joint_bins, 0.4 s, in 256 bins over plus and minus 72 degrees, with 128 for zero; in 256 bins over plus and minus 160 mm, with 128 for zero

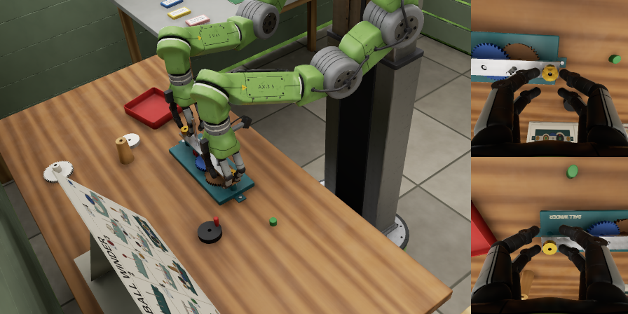R joints -12 -19 61 68 126 139 48, 456 -116 924, 0 0 -100, -1 100 0, 30, tips 18 -23 147, 18 23 147, -18 23 147, -18 -23 146. L joints -12 -10 56 62 52 -138 -25, 492 112 923, 0 0 -100, -2 100 0, 30, tips 18 23 147, 18 -23 147, -18 -23 147, -18 23 147. Torso joints 786. Base. Camera 907 908 1780, -37 -65 -67, -82 57 -10

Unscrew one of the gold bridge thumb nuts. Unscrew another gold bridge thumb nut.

127 132 122 132 125 132 158 41 128 131 128 128 123 128 128 124 128 128 132 128 127 130 125 130 130 126 100 38 129 123 128 128 133 128 128 132 128 128 124 128 128 128 128 128
